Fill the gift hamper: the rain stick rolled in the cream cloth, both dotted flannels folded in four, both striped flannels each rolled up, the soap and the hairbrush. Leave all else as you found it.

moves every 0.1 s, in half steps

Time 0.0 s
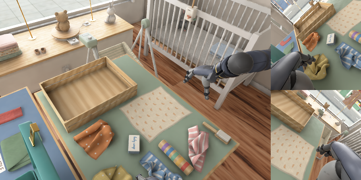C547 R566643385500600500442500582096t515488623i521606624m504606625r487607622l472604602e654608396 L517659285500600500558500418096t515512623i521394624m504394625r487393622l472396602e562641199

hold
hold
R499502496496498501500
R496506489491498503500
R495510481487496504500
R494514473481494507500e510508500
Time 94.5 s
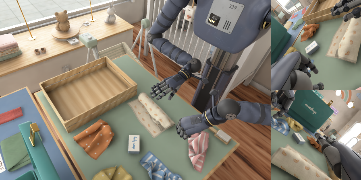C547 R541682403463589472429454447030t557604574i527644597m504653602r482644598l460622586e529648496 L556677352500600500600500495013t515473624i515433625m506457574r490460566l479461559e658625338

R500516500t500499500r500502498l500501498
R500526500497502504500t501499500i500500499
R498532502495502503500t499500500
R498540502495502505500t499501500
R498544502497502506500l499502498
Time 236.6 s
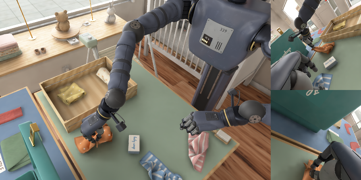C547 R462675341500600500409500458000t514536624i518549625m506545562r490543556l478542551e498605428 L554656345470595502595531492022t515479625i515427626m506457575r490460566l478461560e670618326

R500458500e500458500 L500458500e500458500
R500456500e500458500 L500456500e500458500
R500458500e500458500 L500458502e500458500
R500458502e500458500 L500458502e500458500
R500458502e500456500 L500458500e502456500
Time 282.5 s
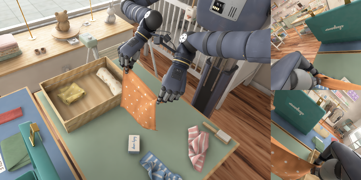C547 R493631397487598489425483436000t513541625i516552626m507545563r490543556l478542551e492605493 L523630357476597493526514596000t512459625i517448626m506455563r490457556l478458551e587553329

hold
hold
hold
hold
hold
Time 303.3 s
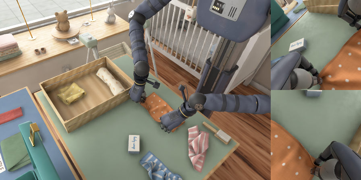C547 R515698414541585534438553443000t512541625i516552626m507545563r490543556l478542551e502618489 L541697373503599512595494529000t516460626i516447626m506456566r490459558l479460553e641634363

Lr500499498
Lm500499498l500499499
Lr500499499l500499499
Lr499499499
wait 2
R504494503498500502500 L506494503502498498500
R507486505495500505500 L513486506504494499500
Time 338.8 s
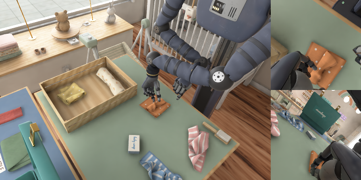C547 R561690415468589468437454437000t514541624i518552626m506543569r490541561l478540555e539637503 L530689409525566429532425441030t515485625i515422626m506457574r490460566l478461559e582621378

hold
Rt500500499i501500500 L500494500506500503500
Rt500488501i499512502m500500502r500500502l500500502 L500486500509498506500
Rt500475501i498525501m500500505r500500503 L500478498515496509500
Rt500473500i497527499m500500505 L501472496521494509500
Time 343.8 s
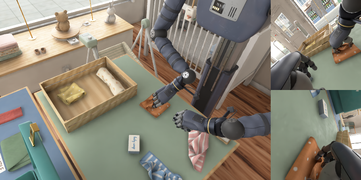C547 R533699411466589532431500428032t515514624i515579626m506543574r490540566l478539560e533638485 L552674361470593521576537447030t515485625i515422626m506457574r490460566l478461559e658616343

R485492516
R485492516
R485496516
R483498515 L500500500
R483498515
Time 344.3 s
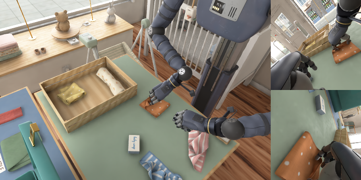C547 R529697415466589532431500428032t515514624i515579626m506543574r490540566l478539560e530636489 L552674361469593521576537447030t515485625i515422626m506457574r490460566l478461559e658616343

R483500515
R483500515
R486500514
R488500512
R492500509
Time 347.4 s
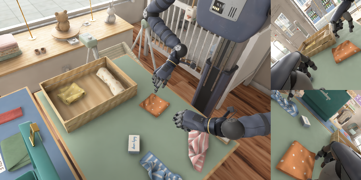C547 R537683424484598488432480429032t515514624i515579626m506543574r490540566l478539560e523625518 L552674361469593521576537447030t515485625i515422626m506457574r490460566l478461559e658616343

R516498499
R504500499496500497500
hold
hold
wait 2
R499506496502498498500t500502500i500497500
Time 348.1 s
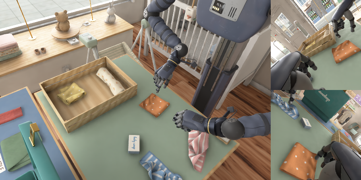C547 R538683423486598485432479429032t515514624i515579626m506543574r490540566l478539560e524625519 L552674361469593521576537447030t515485625i515422626m506457574r490460566l478461559e658616343

R496514489507498495500t500506499i500494499m500500498r500500498l501500498
R493522483510498491500t500502500i500497500m500501500r500499500l501500500
R491526478512496488500i500501500r500500501
R491530478514496488500
R491528478512496488500m500500501
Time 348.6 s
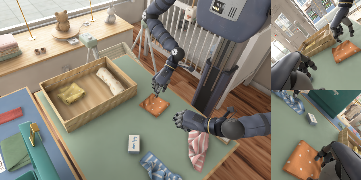C547 R537689419494600494433491426029t515516624i515577626m506544574r490540566l479539560e522626513 L552674361470593521576537447030t515485625i515422626m506457574r490460566l478461559e658616343

R493524483510496489500
R494516487507498493500
R497508493505500497500
hold
hold
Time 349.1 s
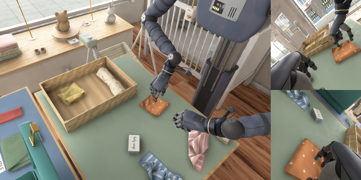C547 R536693417500600500434500425029t515516624i515577625m506544574r490540566l479539560e521627509 L552674361470593521576537447030t515485625i515422626m506457574r490460566l478461559e659616343

hold
R500506500
R500514500e497498495
R500518500
R500516500
R502514500
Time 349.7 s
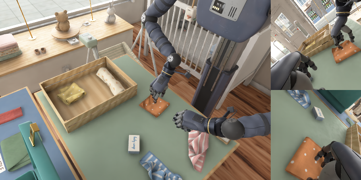C547 R535696417500600500434500425029t515516624i515577625m506544574r490540566l479539560e521628508 L552674361470593521576537447030t515485625i515422626m506457574r490460566l478461559e658616343

R500514500
hold
R500502500
hold
hold
R500502500
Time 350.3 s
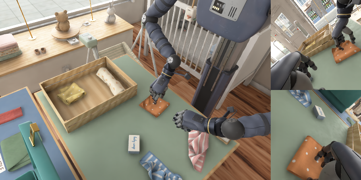C547 R536698417500600500434499425029t515516624i515577625m506544574r490540566l479539560e521628508 L552674361470593521576537447030t515485625i515422626m506457574r490460566l478461559e658616343

R500506500
R500508500
R500510500
R500510500
R500508502
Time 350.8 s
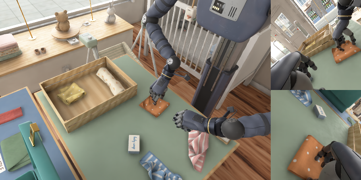C547 R535700416499600499434499425029t515516624i515577625m506544574r490540566l479539560e522628507 L552674361469593521576537447030t515485625i515422626m506457574r490460566l478461559e658616343

R500510502
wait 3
Rt501500500
hold
Ri500502501
hold
hold
Rt500505500i500495500
R499508504i500494500
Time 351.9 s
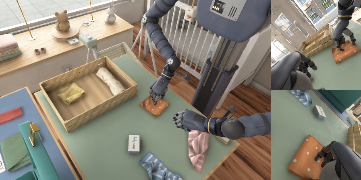C547 R535700416499600499434498425028t515517624i515576626m506544574r490540566l479539560e522629507 L552674361469593521576537447030t515485625i515422626m506457574r490460566l478461559e658616343

Rt500505500
Rt500504500i501493500
R501510504t500504500
Rt500504500i501495500
Rt500505500i500498500
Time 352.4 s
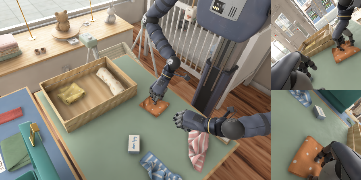C547 R535700416499600498434498425020t515523625i515573626m506544574r490540566l479539560e522629507 L552674361469593521576537447030t515485625i515422626m506457574r490460566l478461559e658616343

Rt500505500
Rt500505500
Rt500505500
Rt500505500
Rt500504500
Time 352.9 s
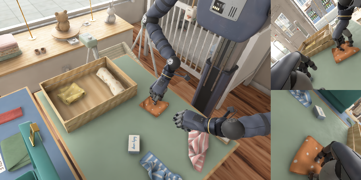C547 R535700416499600498434498425014t515529625i514574626m506544574r490540566l479539560e522629507 L552674361469593521576537447030t515485625i515422626m506457574r490460566l478461559e658616343

Rt500505500
Rt500505500
Rt500505500
Rt500505499i501497499
Rt500505499
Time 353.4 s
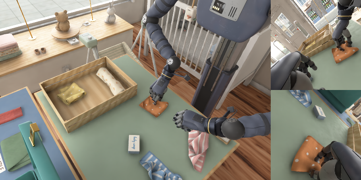C547 R535700416499600498434498425007t515537625i514574626m506544574r490540566l479539560e522629507 L552674361469593521576537447030t515485625i515422626m506457574r490460566l478461559e658616343

Rt500504500
Ri501499500
Rt500503500i501500500
Rt500505500
R501510504t500505500
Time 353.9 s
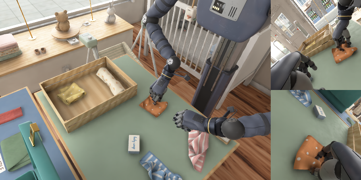C547 R535700416499600499434498425002t515543625i515576625m506544574r490540566l479539560e522629507 L552674361469593521576537447030t515485625i515422626m506457574r490460566l478461559e658616343

Rt500505500i500501500
hold
Rt500502498i500496500r500500499
Rt501508497i501489499m500500498r500500498l500500498
Rt501511496i502485498m500500497r500500497
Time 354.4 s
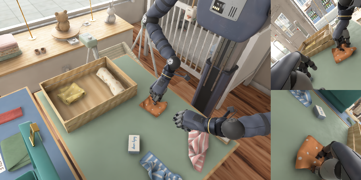C547 R535700416499600499434498425000t515548624i515574625m506544573r490540565l479540559e522629507 L552674361469593521576537447030t515485625i515422626m506457574r490460566l478461559e658616343

Rm500500497r500500497l500500497
Rm500500497r500500497
Rm500500497r500500497l501500498
Rm500500497r500500497l501501498
Rm500500497r500500497l501501498
R501512504m500500497l500500498
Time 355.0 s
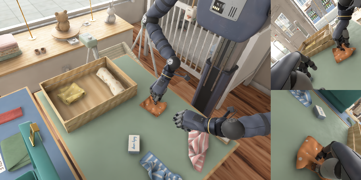C547 R535700416499600499434498425000t515550623i515571625m506544567r490540559l479540554e522629507 L552674361469593521576537447030t515485625i515422626m506457574r490460566l478461559e658616343

Rm500500497r500501497l500500498
R501510506i501492499m500500497l500500498
Rm500500497l500501498
Rr499501499
Rm500501498l500501499
Rr500501499
R501510504r500501499
Rr500502499
hold
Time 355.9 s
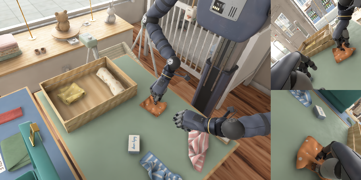C547 R535700416499600499434498425000t515550623i515571625m506545563r490543556l478542551e522629507 L552674361469593521576537447030t515485625i515422626m506457574r490460566l478461559e658616343

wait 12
R500500502t502511495i502486497
R501500504t502514494i502483496
R499496504502500498500t502514494
R501488506i502484496
R499482504t501514494
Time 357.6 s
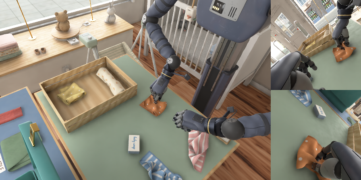C547 R536699417500600500434500425000t516552623i515569625m506546563r490543556l478542551e522628508 L552674361470593521576537447030t515485625i515422626m506457574r490460566l478461559e658616343

R500478502
R500478500i502483495
R500478500502500498500t501516493i502482495
R502480500
R500482502t502516493
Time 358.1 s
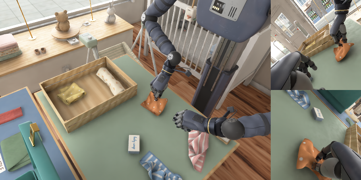C547 R536693417500600501434501425000t515552623i515569625m506546563r490543556l478542551e521627509 L552674361470593521576537447030t515485625i515422626m506457574r490460566l478461559e658616343

R500486502i503482495
R500490500
R500494500
hold
hold
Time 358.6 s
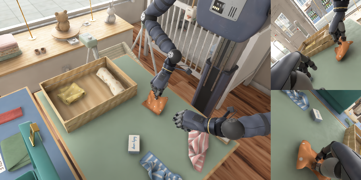C547 R536691417501600501434501425000t516552623i516569625m506546563r490543556l478542551e520627509 L552674361470593521576537447030t515485625i515422626m506457574r490460566l478461559e658616343

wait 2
R498490498498500502500
R494480497493500505500
R490470496490502509500
R487462494488504512500e495494507
R481454491486504514500
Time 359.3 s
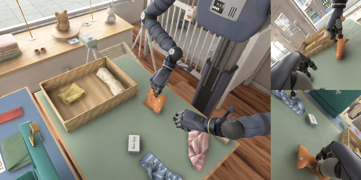C547 R534685416495600495433492426000t516552623i516569625m506546563r490543556l478542551e520626511 L552674361469593521576537447030t515485625i515422626m506457574r490460566l478461559e658616343

R477452490483504515500
R475454490486504514500
R474454488486504514500
R470456487488504514500
R470460487488504512500
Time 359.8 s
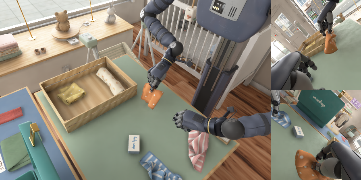C547 R526672413482597482433474431000t516552623i516569625m506546563r490543556l478542551e519624513 L552674361469593521576537447030t515485625i515422626m506457574r490460566l478461559e658616343

R466462486488504512500
R462462488488504512500e484490499
R460464487490504511500e480488499
R458466487490504511500e484490497
R460470487490504511500e486492498
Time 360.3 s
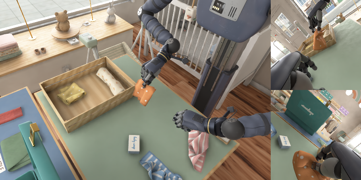C547 R516662409471592473434461436000t516552623i516569625m506546563r490543556l478542551e515622513 L552674361470593521576537447030t515485625i515422626m506457574r490460566l478461559e658616343

R463474490492504509500
R469480491495502507500
R477486492495502503500
R488492496498502502500
hold
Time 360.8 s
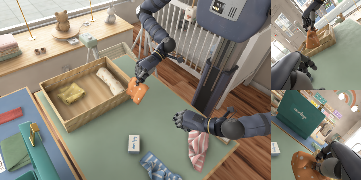C547 R508657406466589469434454440000t516552623i516569625m506546563r490543556l478542551e513620512 L552674361470593521576537447030t515485625i515422626m506457574r490460566l478461559e658616343

hold
R500500500
hold
hold
hold
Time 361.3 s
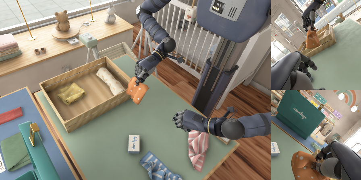C547 R508657406466589470434454440000t516552623i516569625m506546563r490543556l478542551e513620512 L552674361470593521576537447030t515485625i515422626m506457574r490460566l478461559e658616343

hold
hold
R486496498
R469492493498500502500
R449486488497502504500
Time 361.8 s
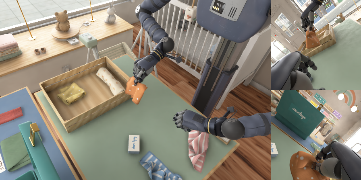C547 R506657406466589469434454440000t516552623i516569625m506546563r490543556l478542551e511619512 L552674361469593521576537447030t515485625i515422626m506457574r490460566l478461559e658616343

R436484483497502504500
R422482481495502503500e471476491
R416482480495502503500e469474491
R414482480495502505500e471478489
R416486480495502505500e476482488
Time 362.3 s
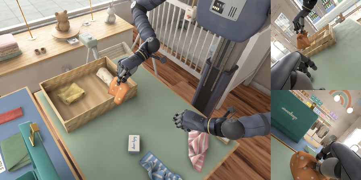C547 R485652400462586467435449443000t516552623i516569625m506546563r490543556l478542551e504614510 L552674361470593521576537447030t515485625i515422626m506457574r490460566l478461559e658616343

R416490482495502503500
R416496482497502504500
R413500484497502504500
R412500483497502504500
R407500485497502504500e481488479
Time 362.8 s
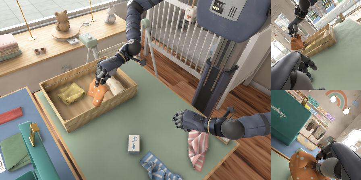C547 R462651395459584465436446446000t516552623i516569625m506546563r490543556l478542551e500611506 L552674361469593521576537447030t515485625i515422626m506457574r490460566l478461559e658616343

R407502487497502504500e482488475
R409502487497502504500e484490473
R413502488497500504500e487494469
R423504487497500504500e489498470
R433504489497500504500e491500468
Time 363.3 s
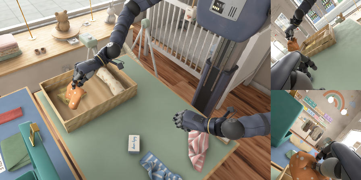C547 R438652391456582464437443448000t516552623i516569625m506546563r490543556l478542551e495609498 L552674361470593521576537447030t515485625i515422626m506457574r490460566l478461559e658616343

R445506489497500504500e497504471
R457512491497502504500e503508472
R467526491495502503500
R471540491495500503500
R479554492497500504500
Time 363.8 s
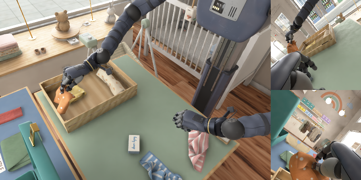C547 R426657388454580462438440450000t516552623i516569625m506546563r490543556l478542551e497612489 L552674361469593521576537447030t515485625i515422626m506457574r490460566l478461559e658616343

R483558493
R492556497500500502500
R498546500
R502542502500500500500e522520477
R502538502
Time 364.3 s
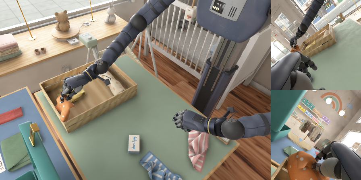C547 R424671387453579461439439450000t516552623i516569625m506546563r490543556l478542551e505621480 L552674361470593521576537447030t515485625i515422626m506457574r490460566l478461559e658616343

R502534502502502498500
R506532503505500497500
R505526505505500495500
R509526508505500495500
R513522510505500493500
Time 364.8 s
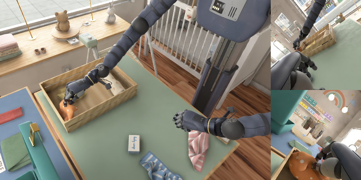C547 R426679389456582464437443448000t516552623i516569625m506546563r490543556l478542551e507622477 L552674361470593521576537447030t515485625i515422626m506457574r490460566l478461559e658616343

R516522513508500491500
R516518515510500489500
R518518513510500487500
R518520515510500486500
R518520513510500486500
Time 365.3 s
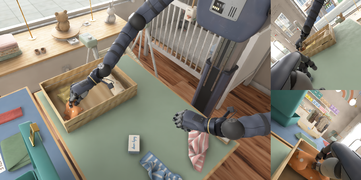C547 R430685393464589471431454444000t516552623i516569625m506546563r490543556l478542551e502618482 L552674361470593521576537447030t515485625i515422626m506457574r490460566l478461559e658616343

R518520515512500486500
R518518513513500484500
R518518513513500482500
R516518513513500482500
R516518513513500482500
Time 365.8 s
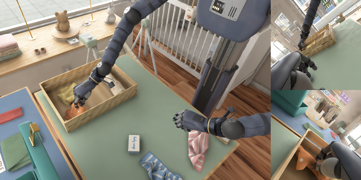C547 R435690396476595481426469440000t516552623i516568625m506546563r490543556l478542551e496611482 L552674361470593521576537447030t515485625i515422626m506457574r490460566l478461559e658616343

R516516513515500482500
R516516513515500482500
R514516510513500484500
R513514510513500484500
R513512506510500486500e485474479
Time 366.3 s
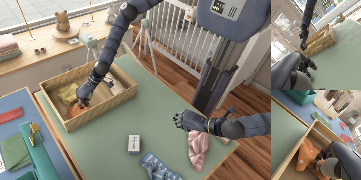C547 R440695400492600494423490437000t516552623i516568625m506546563r490543556l478542551e491605479 L552674361470593521576537447030t515485625i515422626m506457574r490460566l478461559e658616343

R509510506508500489500e489480482
R507506505506500491500e492488489
hold
R502500500502500498500
R500500500
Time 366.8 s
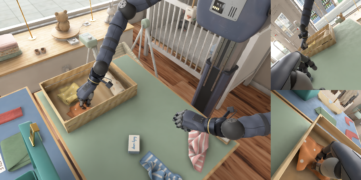C547 R442697402499600499423498437000t516552623i516568625m506546563r490543556l478542551e489602477 L552674361470593521576537447030t515485625i515422626m506457574r490460566l478461559e658616343

hold
hold
R500502500
R500504500
R500504500500500498500
R500504500
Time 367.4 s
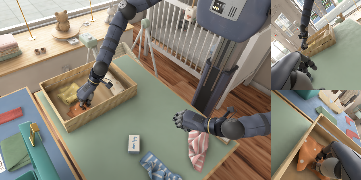C547 R442697402499600499423499437000t516552623i516568625m506546563r490543556l478542551e490602476 L552674361470593521576537447030t515485625i515422626m506457574r490460566l478461559e658616343

hold
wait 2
Rt501512495i502484496m500499501r500499501
Rt500493500i501494498m500500502r500498503l501499503
Rt500476502i500505500m500499505r500499505l501498507
Rt499466501i499510500m500499506r500499505l500499505
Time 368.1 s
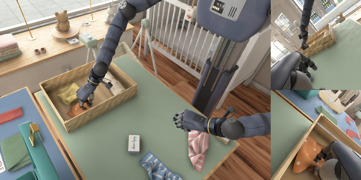C547 R442698401499600499423499437004t516538625i516569625m506545567r490542560l479540556e490602476 L552674361470593521576537447030t515485625i515422626m506457574r490460566l478461559e658616343

Rt499470500i499512501m500500506l500499502
R500500500t499484499i499506500m500500506r500500502l500500502
Rt500495499i500502500m500499505r500500502
Rm500499503r500500502
Rr500500502l500500501
hold
Rr500499501
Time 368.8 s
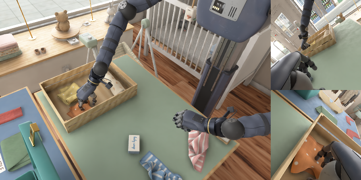C547 R442698401499600499423499437030t515516624i515578625m506544574r490541564l478540559e490602475 L552674361470593521576537447030t515485625i515422626m506457574r490460566l478461559e658616343

Rr500499501l501499501
hold
Rr500500501
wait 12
R500488500
R502476502
R499462504
R501454506
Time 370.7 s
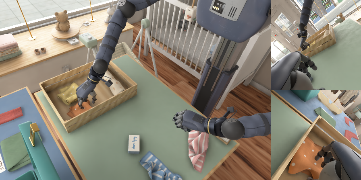C547 R442693402499600499423499437030t515516624i515578625m506544574r490541566l479539560e488600479 L552674361470593521576537447030t515485625i515422626m506457574r490460566l478461559e658616343

R496444510
R491442515497498504500
R486444526495494507500
R480448537492494509500
R473454542492494509500
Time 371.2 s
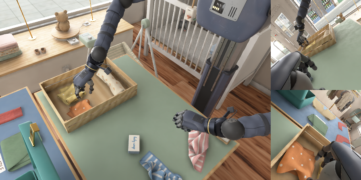C547 R439680406496600497424494435030t515516624i515578625m506544574r490541566l479539560e485593491 L552674361470593521576537447030t515485625i515422626m506457574r490460566l478461559e658616343

R472462544493494507500e494468548
R470468544495494505500
R470476546497494504500
R468482545498494502500
R470486546498494502500
